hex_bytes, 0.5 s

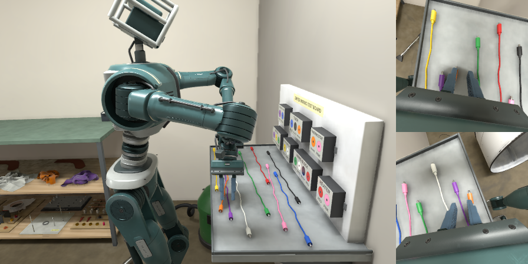R 81 465 779, -6 86 -51, -99 2 16, 24. L 145 468 1161, 13 85 51, 98 -5 -17, 24. Base. Camera 507, -1 29 96, 100 4 0

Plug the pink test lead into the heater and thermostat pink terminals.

6CE3026C1A667D5887C70A04BB78B06BF824624C6F800800800
